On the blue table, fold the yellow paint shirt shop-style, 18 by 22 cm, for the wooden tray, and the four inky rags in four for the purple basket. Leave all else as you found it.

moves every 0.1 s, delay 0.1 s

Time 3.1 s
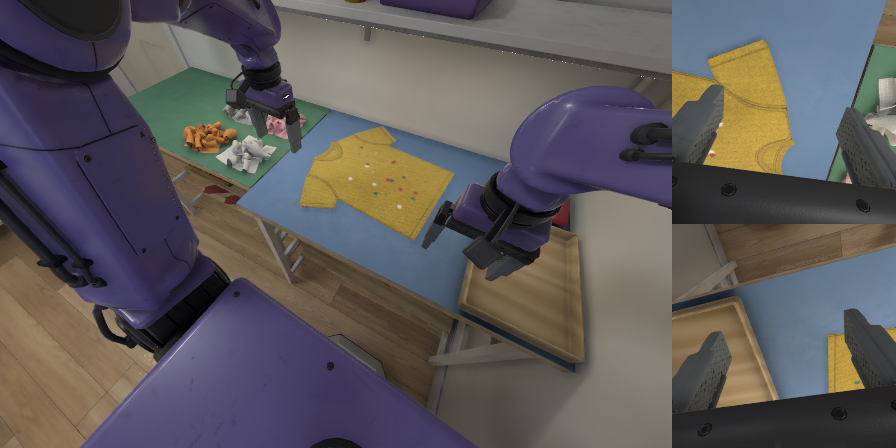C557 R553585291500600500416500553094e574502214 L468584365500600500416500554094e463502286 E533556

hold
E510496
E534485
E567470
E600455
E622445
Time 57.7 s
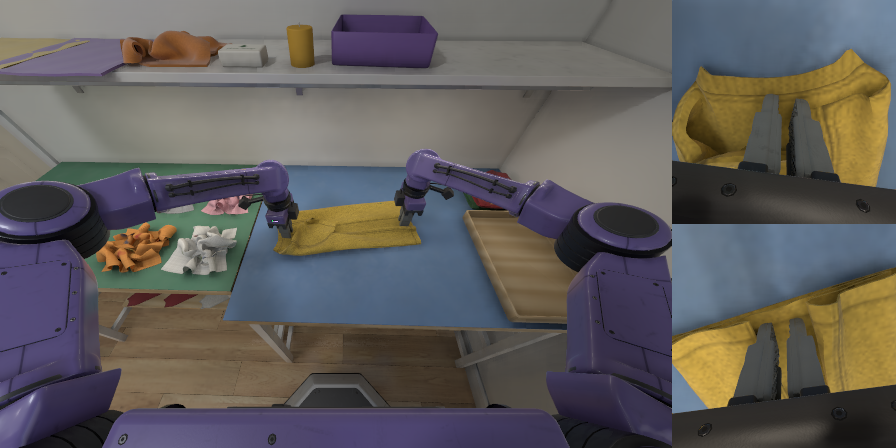C551 R556638367500600500503500400012e601567298 L465638352500600501508499600012e406556297 E500550

R495502497500492500500 L500502470499491501500
R495502497500492500500 L501502471499492500500
R495503498499491500500 L502502471499492500500
R495502498499491500500 L503502471499492500500
R495502498499491500500 L503502471499491500500
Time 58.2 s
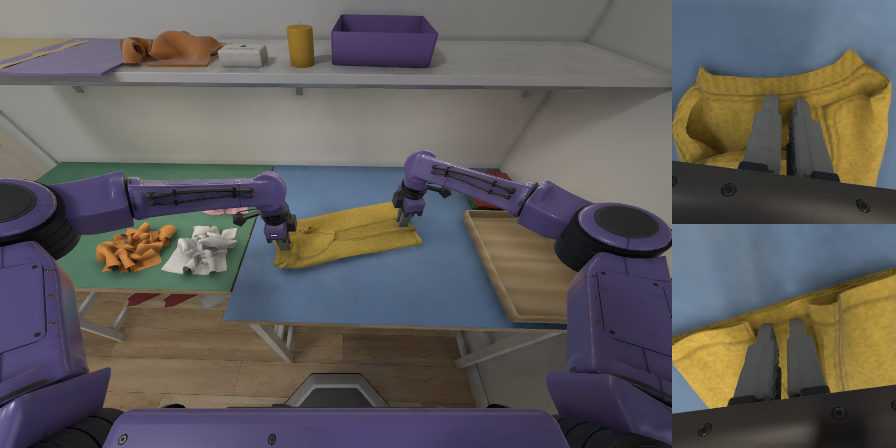C550 R555638366501600500515500401012e601567298 L465638340500600501496499600012e402552293 E500550

R495502497500491500500 L504502471499491501500
R495503497500491500500 L504502471498491500500
R494503497500491500500 L505502471498492500500
R495502498500492500500 L505502474499493500500
R496502499500494500500 L505502478499494500500
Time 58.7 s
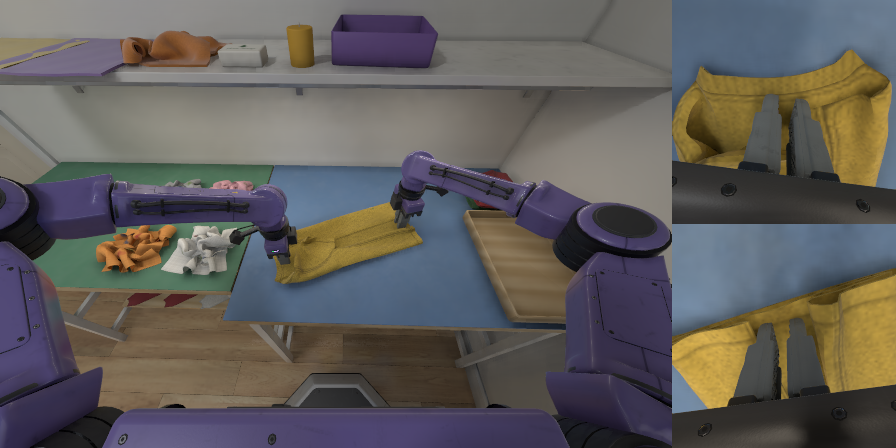C550 R553638365501600500525500403012e601567299 L467638330500600501485499599012e401548290 E500550

R497502499500496500500 L503502485499495501500
L502502491
hold
hold
hold
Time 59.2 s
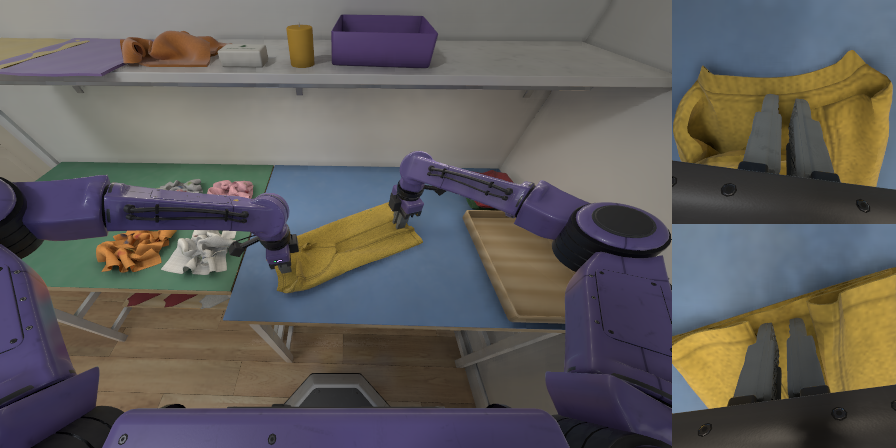C551 R552638365501600501529500404012e601567299 L468638325500600501480499598012e401547290 E500550

hold
R498492499 L500494500
R496483497 L500486500499501500500
R491476494500505501500 L500481502499505499500
R487475491501510502500 L500481502499509499500
R489482492501510502500 L500487502499509499500
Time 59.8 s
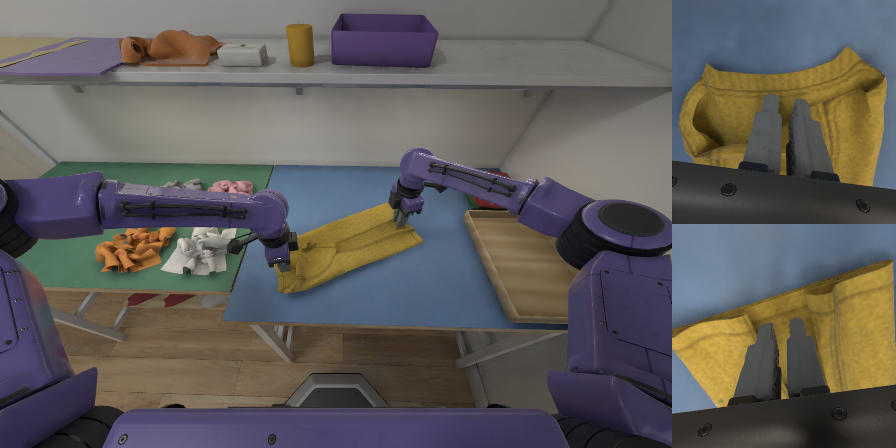C551 R550633364500600501527501404012e601563297 L468634325500600500483500599012e400545288 E500550

hold
R497497498
hold
hold
L500500500
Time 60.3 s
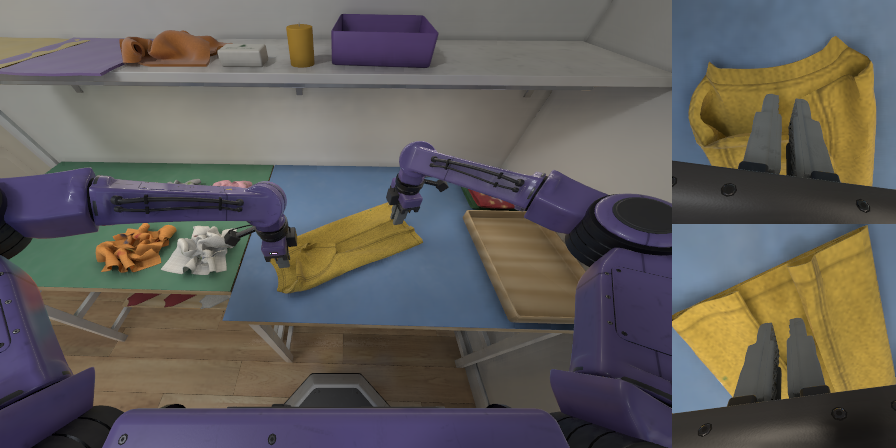C551 R548630362499600501520502402012e601562297 L468631326501600499489501599012e400545288 E500550

R495497496501504500538 L499498502500503499532
R487492491502511501500 L498495505499508499500
R478488484503517502500e502490496 L496492507498514498500e493508499
R470487479503521503500e501489497 L495492508498517498500e493509500
R466489475503522503500 L494493509498519498500e493510500
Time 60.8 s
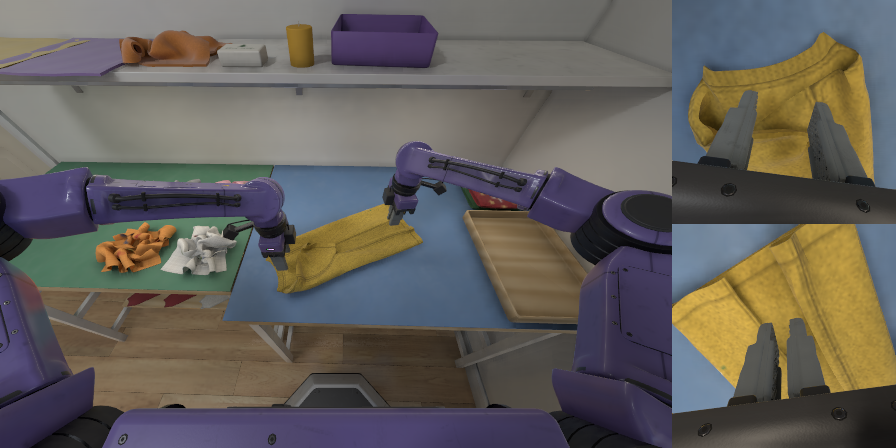C551 R542627358498600505505505400026e602559296 L467630328502600497502503600044e399547287 E500550

R463492474503522504500 L493494511498519498500
R463494473503522504500 L493496510497519498500
R462494473503522504500 L493496510497519498500
R463495473502522504500 L493498509497519498500
R465497475502523504500 L494498508498519498500
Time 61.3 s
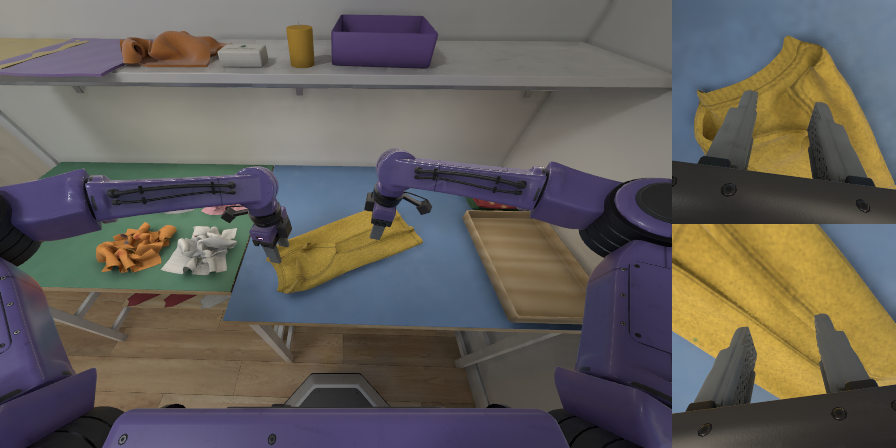C551 R528624347495599510474509404050e599553296 L464628332504600493528506596044e397550288 E500550

R468499477502522504500e487487502 L495499508498520497500
R471500478502522505500e489490502 L496500506498521496500
R473501479502521506500 L496500506498521496500
R475501481503522507500 L496501505499521496500
R476502482503521507500 L497502505499521496500
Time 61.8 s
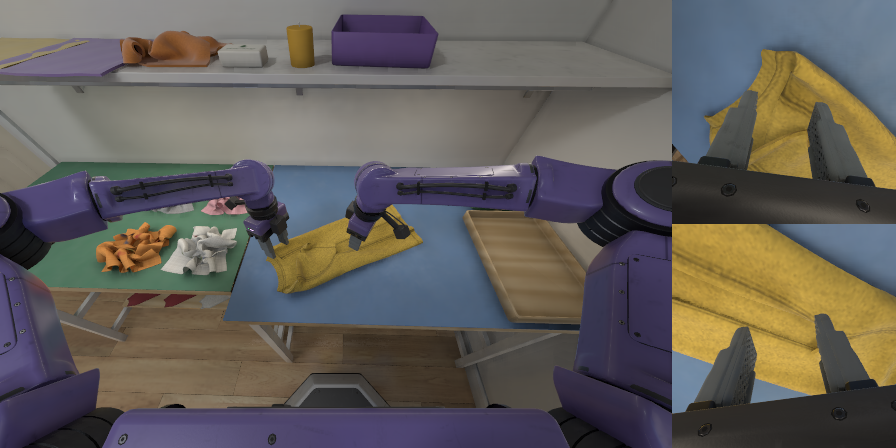C551 R515624338492598516443509419050e594548297 L462628335506599488557506582044e396553289 E500550

R477503483503521507500 L497502505499522495500e497513502
R477505483502521507500 L497503505499522495500
R477506483502522507500e485491502 L497504505499522495500
R476506483502522507500e483490502 L498505504499522496500
R475508482503521507500e479491503 L498506503499521496500
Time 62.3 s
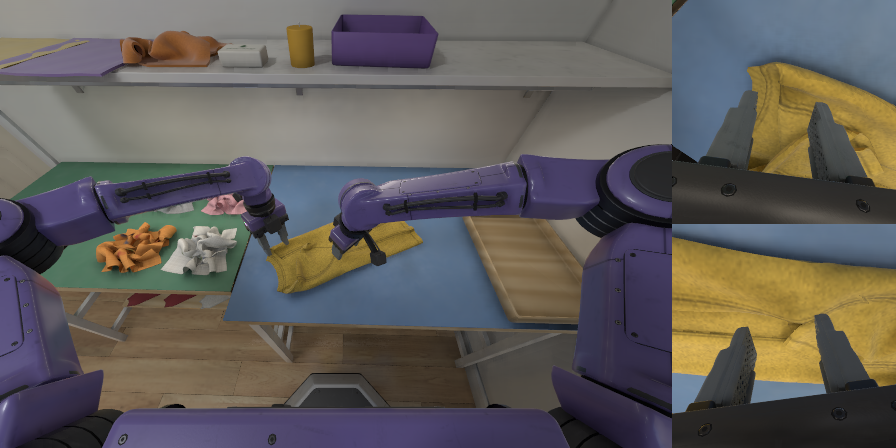C551 R506626332489597522422505437050e588543297 L461629336508598485577503563044e396558290 E500550

R472510482503520507500 L499508501499520496500
R469513481502518506500 L499513500499518496500
R468516482501513505500 L500516500499514497500
R472518485501508503500 L500519500
R480515490 L500517500
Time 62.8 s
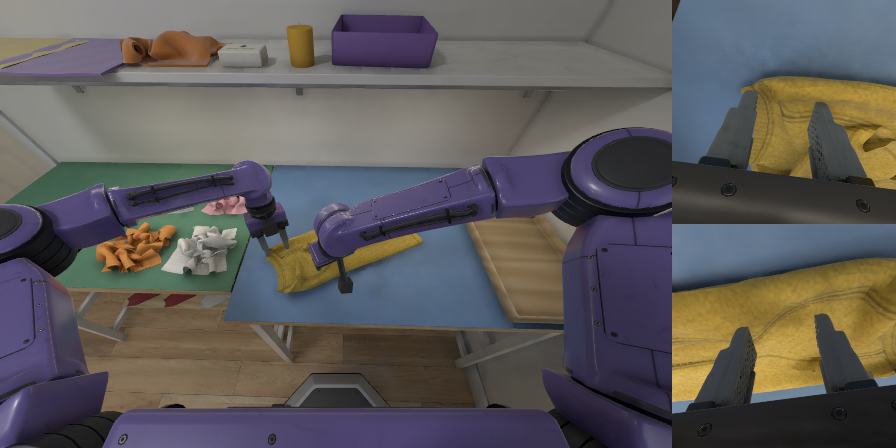C551 R495631325487595528410501457050e576540299 L461634337509598481590500544044e397562291 E500550

hold
hold
R499501499
hold
hold
R497501499e499504502
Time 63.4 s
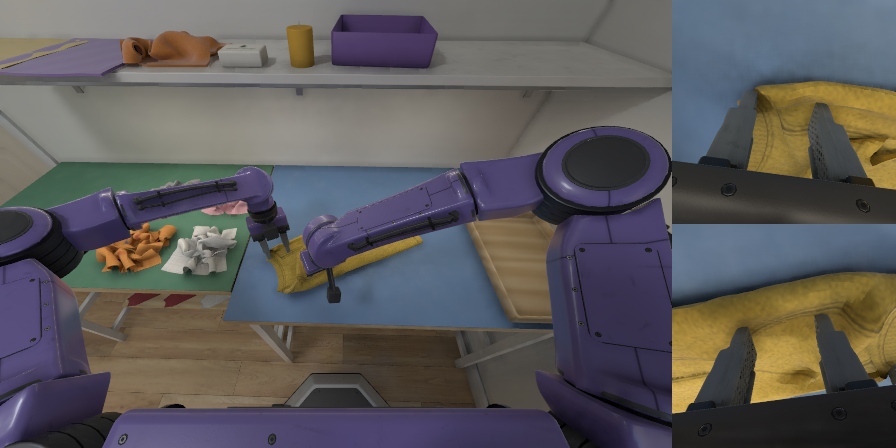C551 R492633323487595528409500458050e572540300 L461637337509598481590500543044e396563291 E500550

R493501497 L500501500
R489501496
R486502494 L500502500
R484502493
R483502492 L500502500
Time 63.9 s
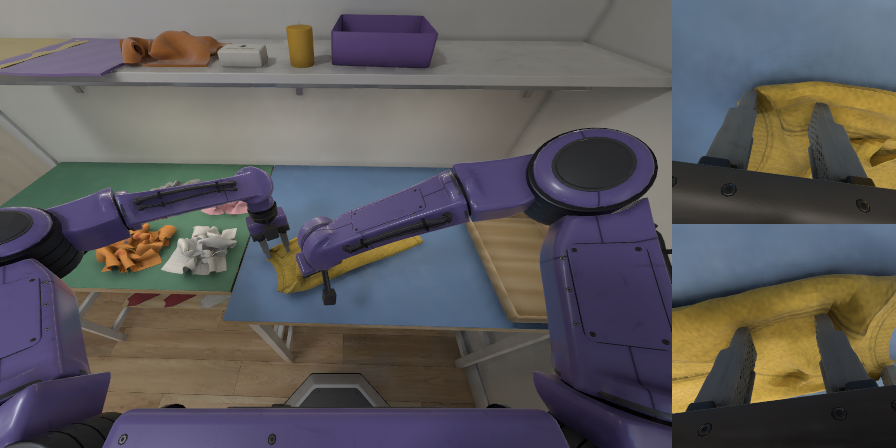C551 R488634322487595528409500458050e568541301 L461637337509598481590500543044e396563291 E500550

R483501492
R483501492 L500502500
R483501492499499500500e485502501
R483501491e485504502
R483501491e485504501
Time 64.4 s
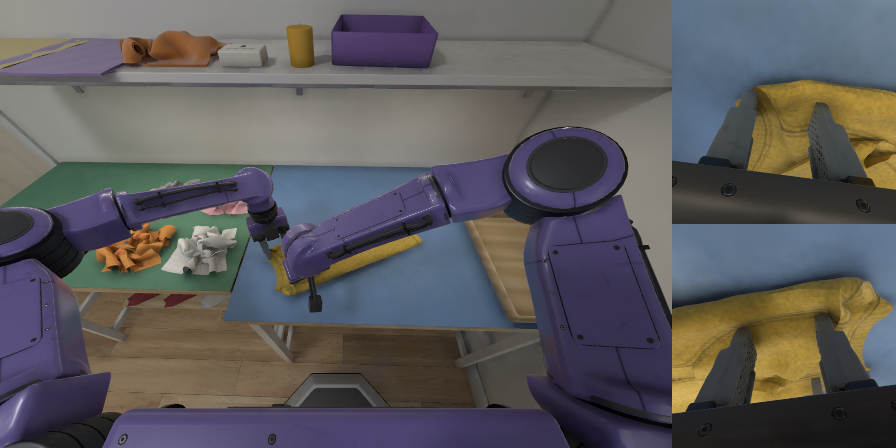C551 R481635318487595528410500457050e561541301 L461637337509598481590500543044e396563292 E500550

R483501490500500500500e484502500
R483501491
R483500491
R486500492
R490500494
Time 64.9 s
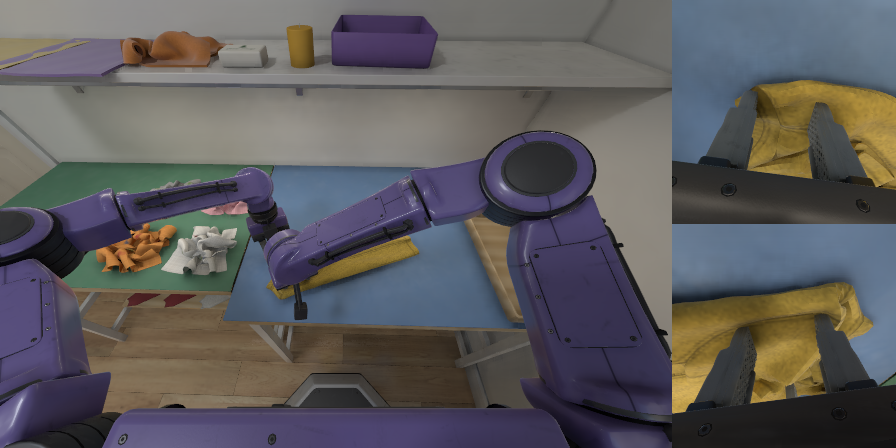C551 R475635315487595528410500457050e555542300 L461637337509598481590500543044e396563291 E500550

R494500497
hold
hold
hold
R500497500 L499502500500501500500
R500494500500501500500 L499502501
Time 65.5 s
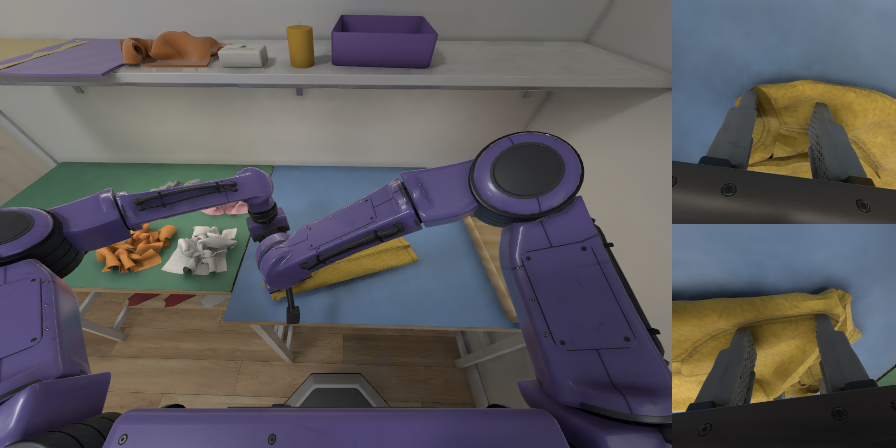C551 R473635314487595528410500457050e553542300 L461637337509598481590500543044e396563291 E500550

R499489500500502500500 L498503502499502500500
R497486500500503501500 L496503503499503500500
R493488501500504501500 L494503504499505500500
R489492502500506501500e490499497 L492503505500506501500
R485496502500506500500e485502498 L492503505500506501500
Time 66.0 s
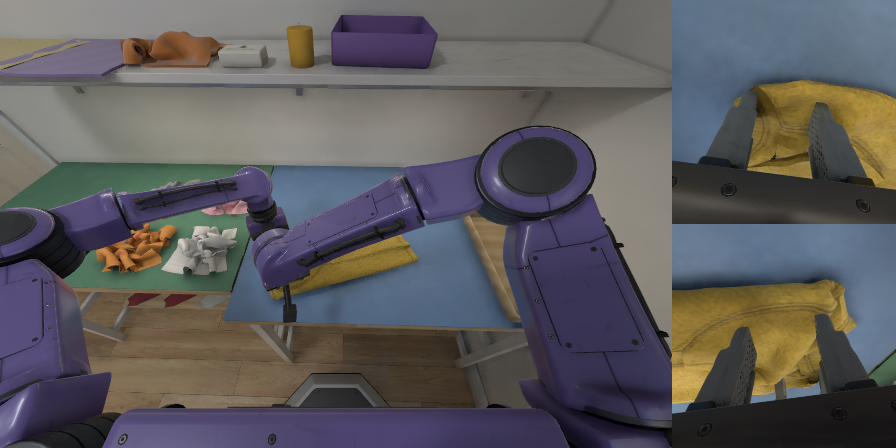C550 R472631314487595528408499460050e552539299 L460637338509598481592499539044e396564292 E500550

R483499503500506500500 L492503505500506501500
R483501502500506500500 L491503506499506501500
R484503502500506500500 L491503506499506501500
R487507502500505500500 L491503506499505501500
R491511502500504500500 L492503505500504500500
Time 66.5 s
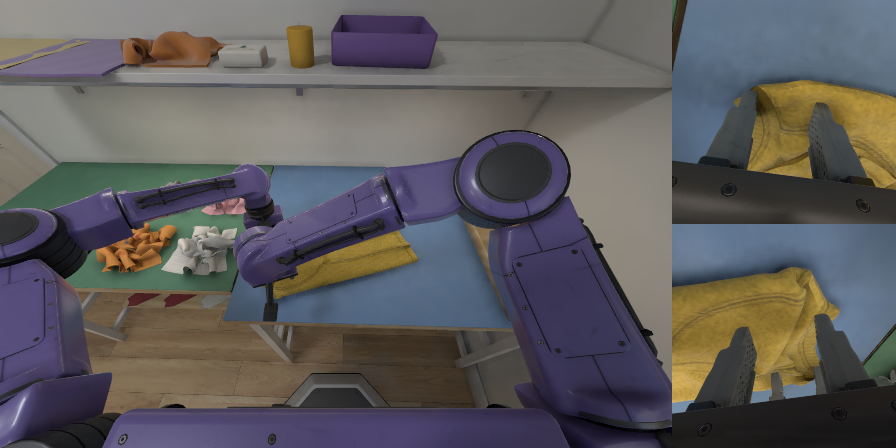C550 R465630315490595529405500469050e545541298 L457637340507598480595500531044e397564292 E500550

R495513501 L493503504
R498511501500502500500 L495503503500502501500
R499507501
L498503501
hold
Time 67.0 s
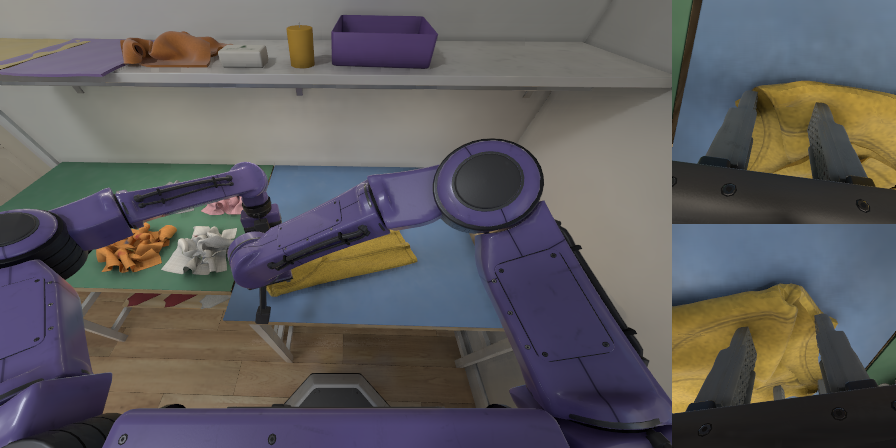C550 R464634315491595530404500472050e542542298 L455637342506598480596499527044e397565292 E500550

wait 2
R500501500
R499503501
R499504501
R498506501
R499506501e498506502
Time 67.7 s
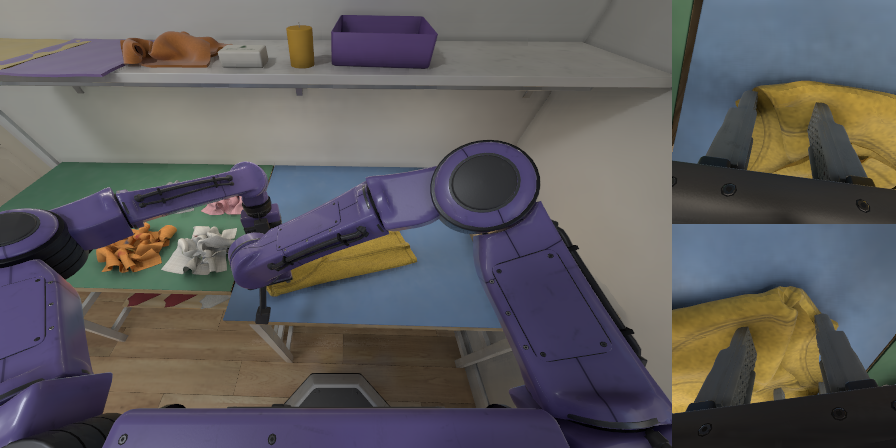C550 R463636315491595530404500472050e542543298 L455637342506598480596500527044e397565292 E500550

R499506502e498506502
R499506502e498506502
Re498503501
hold
hold
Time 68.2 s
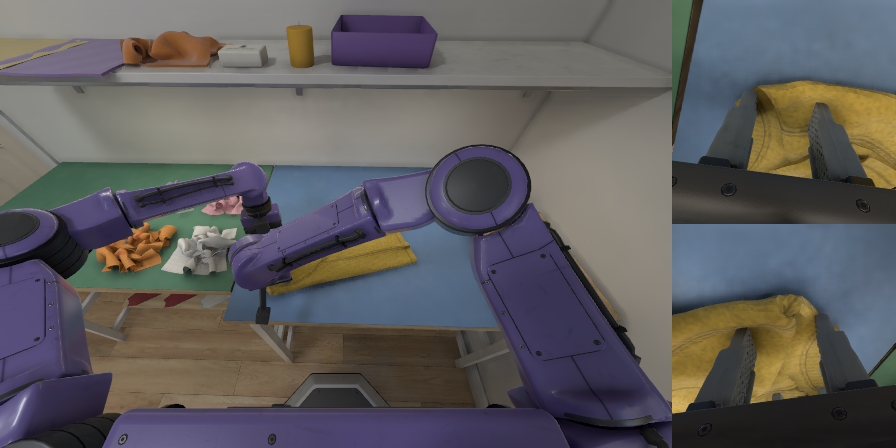C550 R463637316491595530404500472050e541544298 L455637342506598480596500527044e397565292 E500550

R499503501500500500500
hold
hold
hold
hold
R499503501500500501490 L499503500499500500490
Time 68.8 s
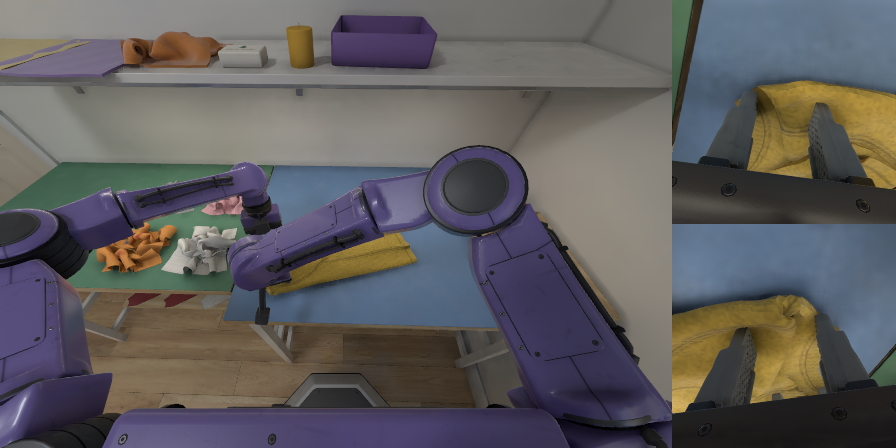C550 R463637316492595530404501472050e540544298 L455637342506598480596500527044e397565292 E500550

R499503501500500501490 L499504500499500500490
R499504501500500501490 L499504500499500501490
R499504501500500501490 L498505500500500501490
R500503500499500501490 L498505500500500501490
R500504500499500500490 L498505500499500500490
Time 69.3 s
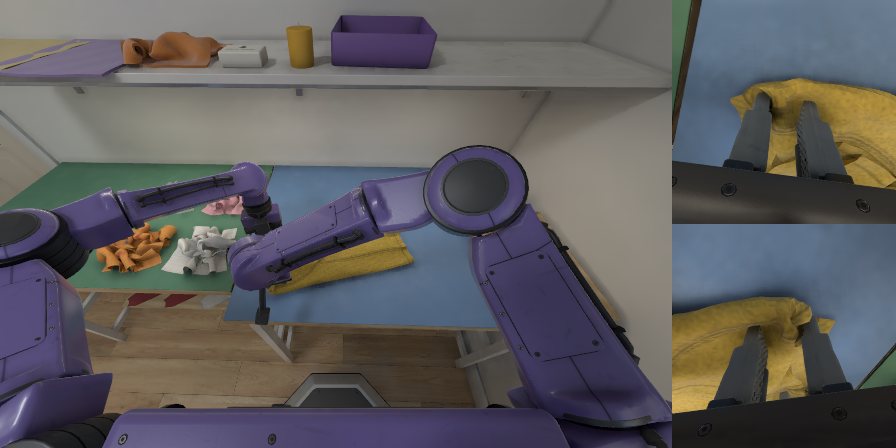C550 R463637316492595530404501472031e540544298 L455637342506598480596500527015e397565292 E500550

R499504501499500500490 L498505500499499500492
R499504501500500500490 L498505500499499501492
R499504501500500501491
R499504500500500501494
L498504500
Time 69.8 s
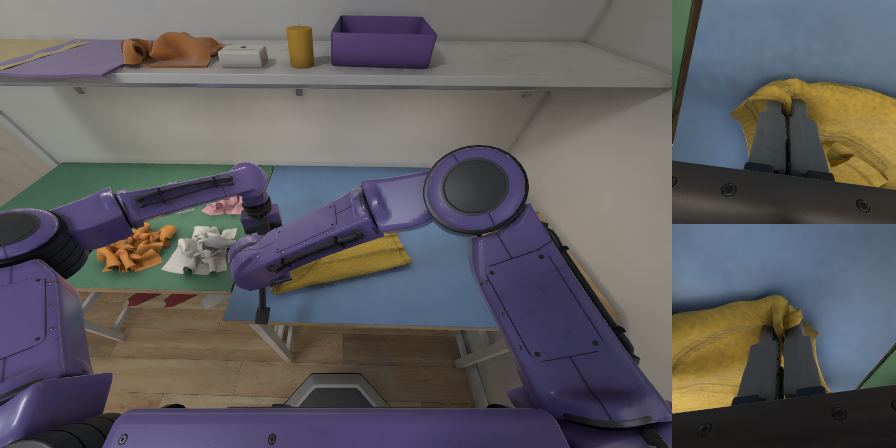C550 R463637316491595530404500472007e541544298 L455637342506598480596500528007e397565292 E500550

L498504500499500500500
L498505500
hold
R500505501
hold
R500504500
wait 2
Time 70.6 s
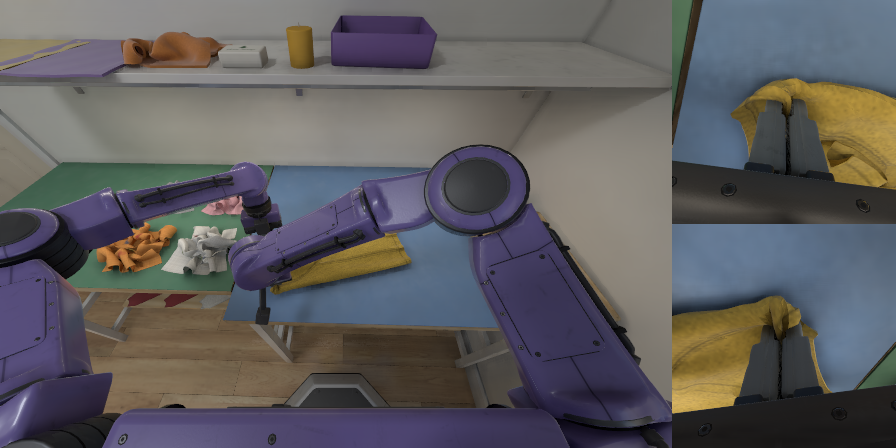C550 R463637316491595531404500472007e541544298 L455637342506598480596500528007e397565292 E500550

R500505501
hold
hold
L498504500
R500504500
L498505500
hold
R500505501
hold
hold
R500504500
hold
R500505501
hold
L499504500
R500504500
L499505500
R500505500
hold
hold
L498504500
hold
L498505500
R500504500
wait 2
R500505501
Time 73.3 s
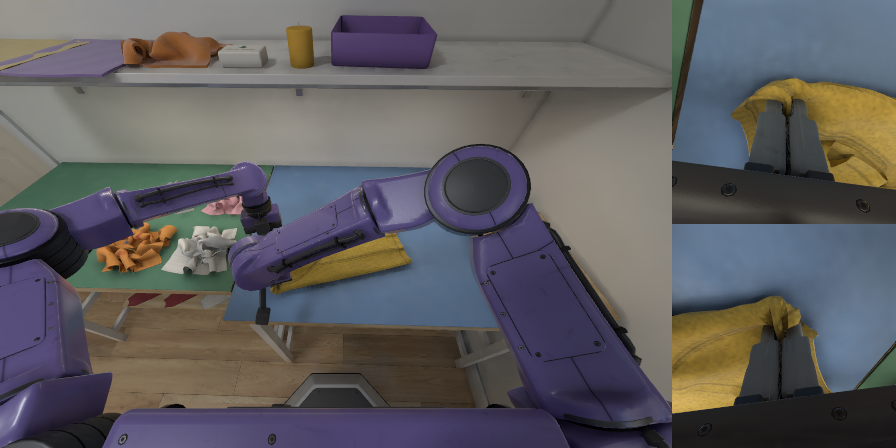C550 R463637316491595530404500472007e541544298 L455637342506598480596500528007e397565292 E500550

hold
hold
R500504500
hold
hold
R500505501
L499504500
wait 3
R501499501499501499500 L500499501500501501500
R502493501499502499500 L501493501
R505484502499503500500 L505484503500502501500
R509476503499503500500 L509475504500503500495
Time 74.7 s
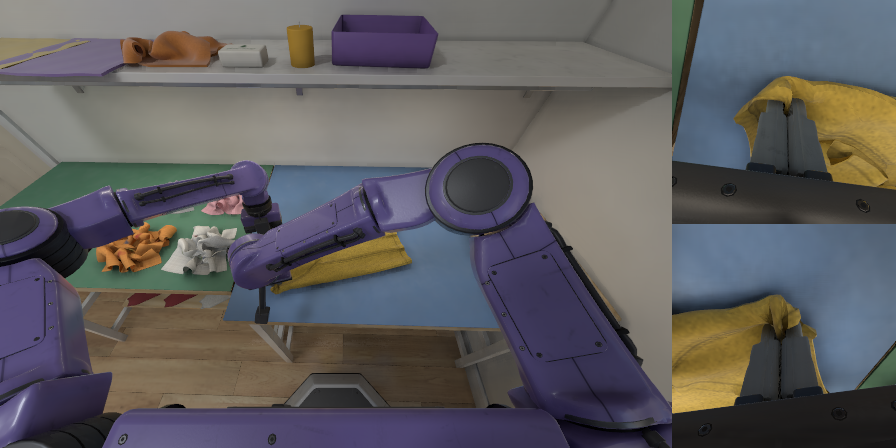C551 R464635316492595530404500474006e542542297 L456635342505598480596500527005e398563292 E500550

R513472503500502501490e518485498 L513471504
R516471504e522486499 L516470504501502501500
R518473505501500501500 L519473505502501501500
R521475506 L521474505503500501500
R523477505501500501500 L523477506
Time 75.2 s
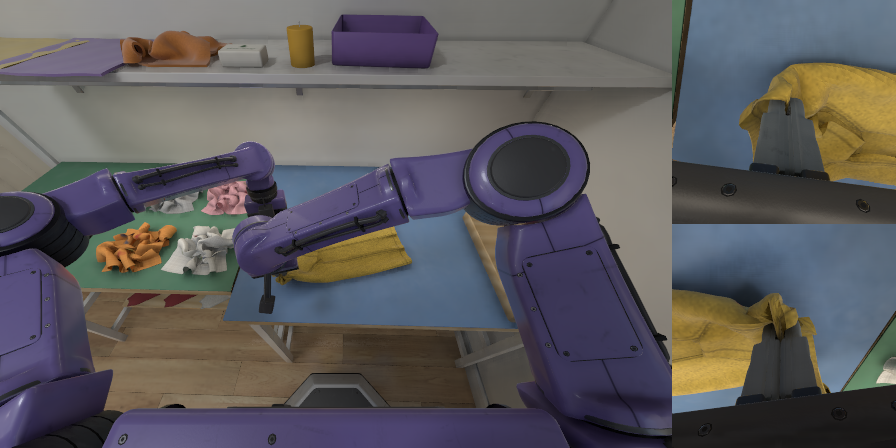C551 R470624317491595530403499475005e550536296 L462624344504598482597501524003e402557294 E500550

R525478506 L525478506503500500500
R526480506501500501500e531490497 L526480506
R527481507e533492497 L527481507502500500500
R528483507500500501500e533494497 L529483507502500500500
R529484508e533494496 L530484507
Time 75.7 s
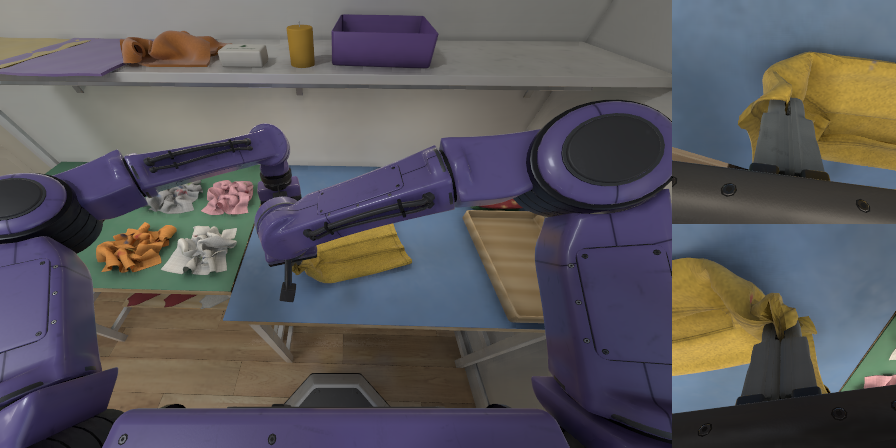C551 R481615320489594531403497475005e563532295 L473615347503599485597500525003e410553297 E500550

R530486508500500501500e533495495 L531486507502500500500
R531489508501500501500e533497494 L531488508502500501500
R532492508e533499494 L531492508502500501500
R533495508e533501494 L532495508502500500500
R533498508e533503495 L533498508502500500500
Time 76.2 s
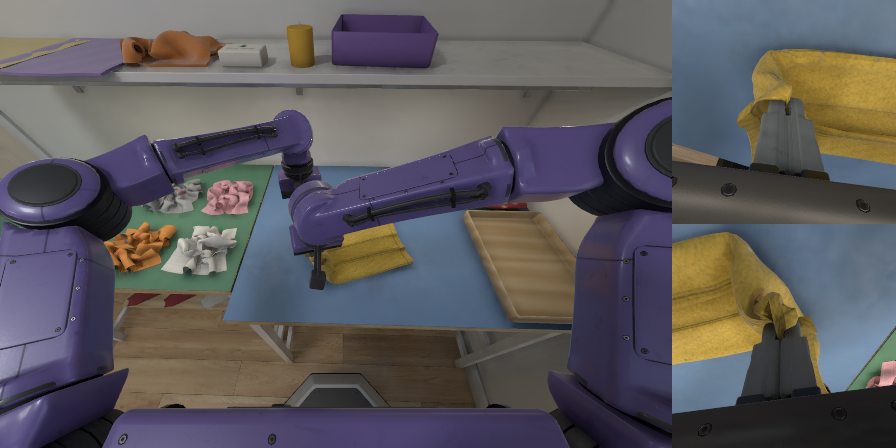C551 R494611324488594532403496475005e577531293 L486611350502599487597501524003e421550301 E500550

R532501508500500501500 L533501508502500500500
R532503508 L533502508502500500500e529506508
R533503508501500501500 L533503508503500500500
R533504508 L533504508
R533504508501500501500 L532505508502500500500
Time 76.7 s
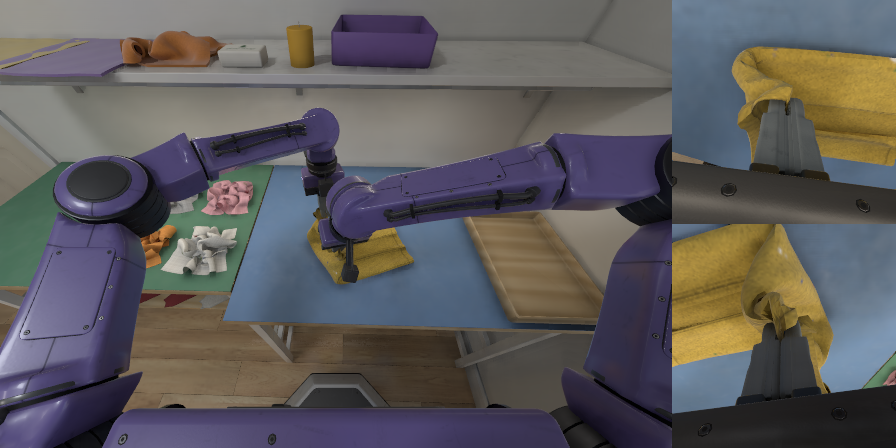C551 R505612327487594533403495474005e590533290 L498612353502599489597501525003e433552304 E500550

R532505508e531512491 L532505508502500500500
R532506508e531514491 L532507508502500500500
R532509507500500501500 L532509508503500500500
R531511508 L531510508
R530513507501500501500 L530513507503500500500
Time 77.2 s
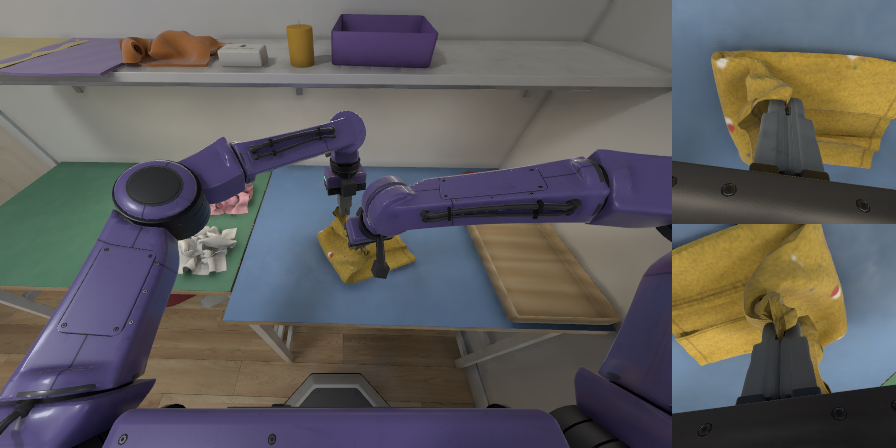C551 R520615330485593533404494474005e602538286 L512615357502600492597500524003e447555305 E500550

R529515507 L529515507
R528517507501500501500 L528518507503500501500
R527519507 L527519507
R526521506500500501500e522521492 L526520506503500501500
R525521506501500502500 L525521506503500500500
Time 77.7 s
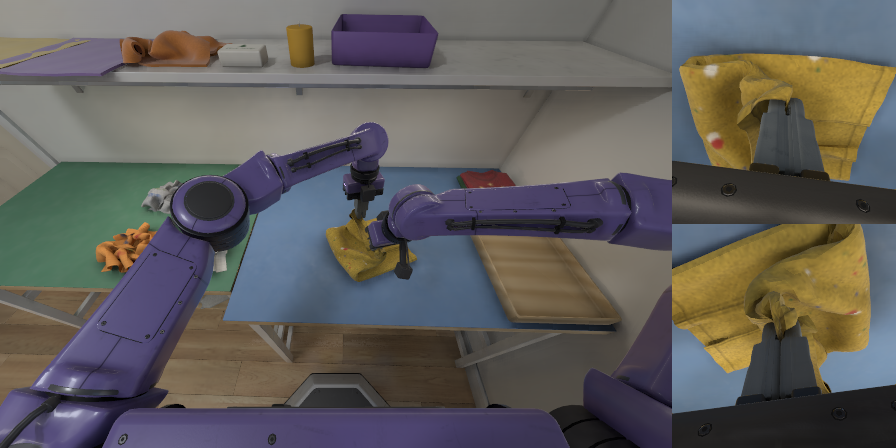C551 R531623333484593534404492474005e611544283 L522623359500600495597501524003e461562304 E500550

R524523506 L524522506504500500500
R522523505501500502500 L522524506504500500500
R517521504501500502500 L518521505
R513517503 L513516504503500501500
L508510502
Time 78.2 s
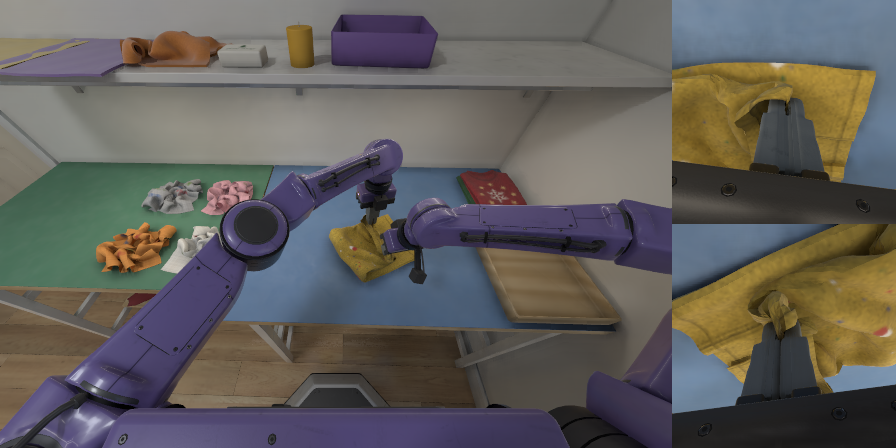C551 R538630335481592535404490474005e618552279 L530630361500600498597501524003e474570300 E500550

R504505501
hold
hold
hold
R500495500501499499500 L499494500500498499500
R499488499501498497500 L497487499500497499500
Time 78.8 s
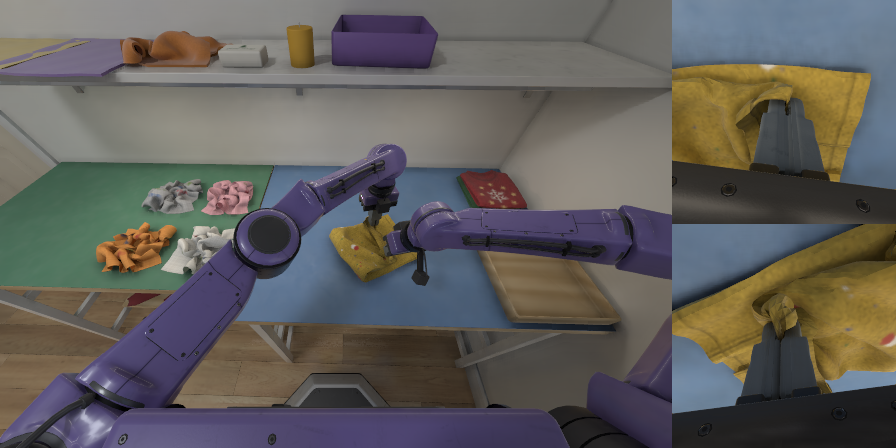C551 R539631336481592535404490474005e619553279 L531632362499600500597501524003e475571299 E500550

R497479497503496495500 L493477498500495499500
R495472496503495493500 L489471496500493499500
R492468495503495494500e494484498 L486467494500494499500e470475509
R489468494502496495500e492485500 L483467493500495500500
R484469493 L480468493499497500500
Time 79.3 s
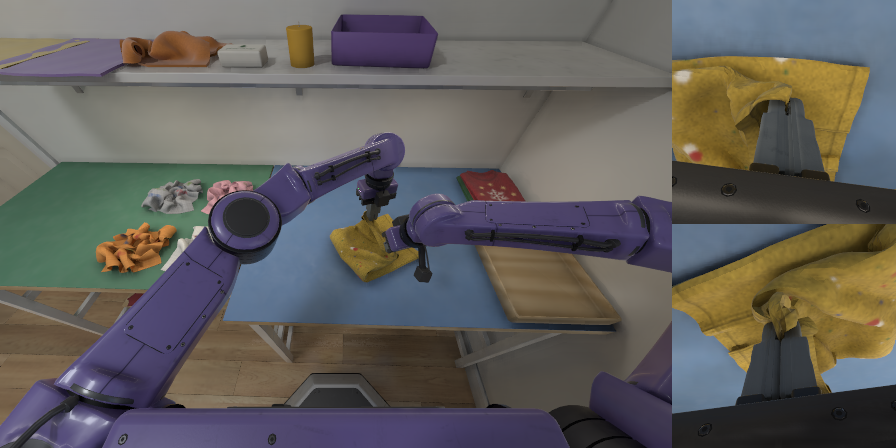C551 R537621334485591538405498468005e617547278 L527621360501600500595499532003e465562303 E500550

R480471492 L477470493
R476473492 L476472492
R473474492 L474474492
R471476492 L473476491499500499500
R470477491500500500500 L471478491
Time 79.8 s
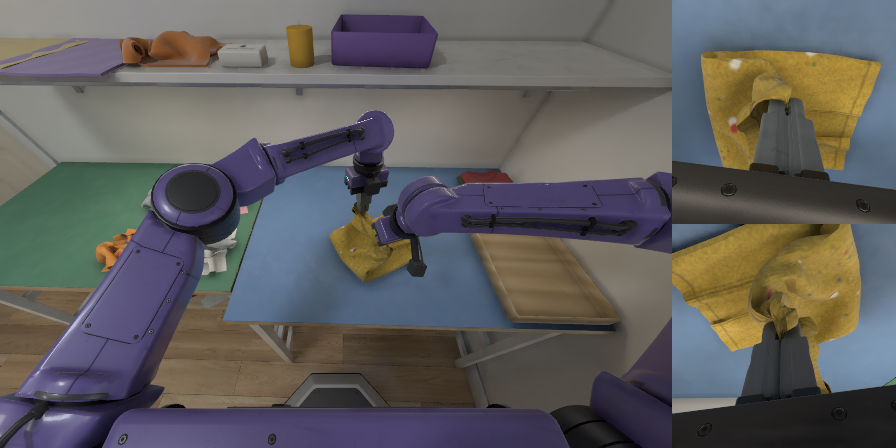C551 R527610331486592538406500467005e610539280 L517610357501600500594499533003e452552303 E500550

R470479491501500499500e476481507 L470479491499500498500
R470480490e475482507 L470480491499500497500
R469481490e474483507 L470480491499500496500e458490496
R469481490500500499500e473482506 L469482490500500495500
R468484490500500499500 L468484490500500495500
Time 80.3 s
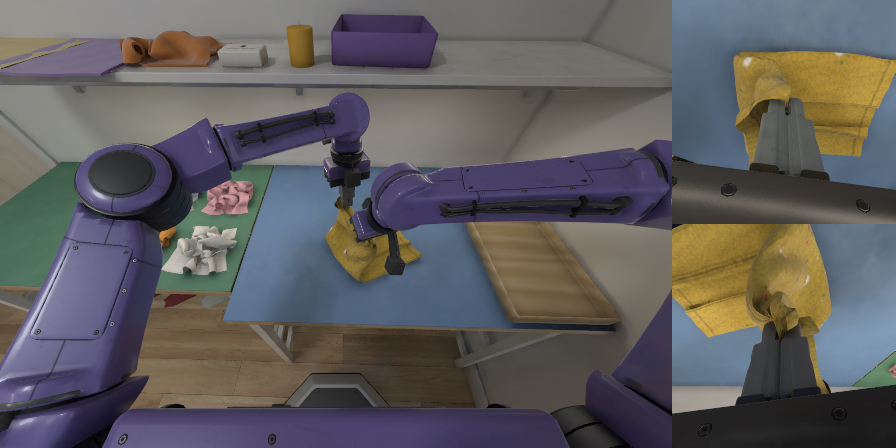C551 R516602328487591539406501467005e600531282 L507602354505600499594496533003e436546302 E500550

R468486489 L467487490500500495500
R467490489501500499500 L466490489500500495500
R466494489 L466493489501500495500
R466497489501500498500e464489506 L466497489501500495500
R465499488e463491506 L465499489501500494500
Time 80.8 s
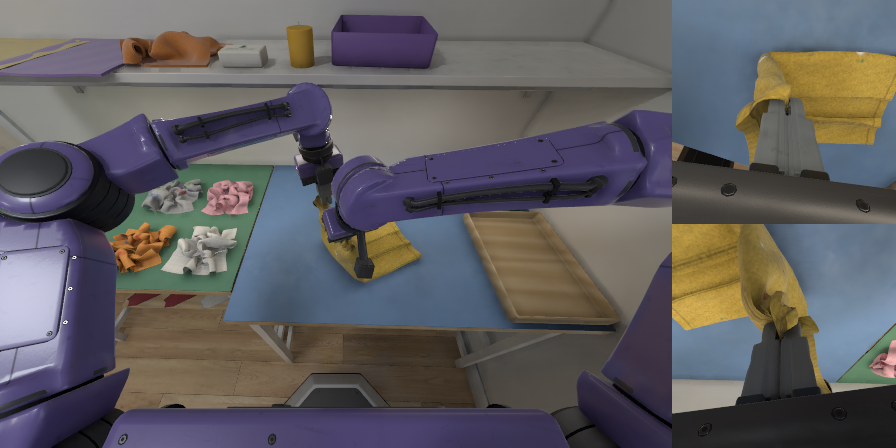C551 R502598323489591539405503468005e587524284 L492598349512599501594488533003e418545298 E500550

R465500488e463492505 L465499489501500494500
R465500489500500499500e463493504 L465499489501500494500
R466500488501500498500e462494502 L465500489501500494500
R466500489e462495501 L466500489500500493500
R466501489501501498500e462496500 L466502489500500493500
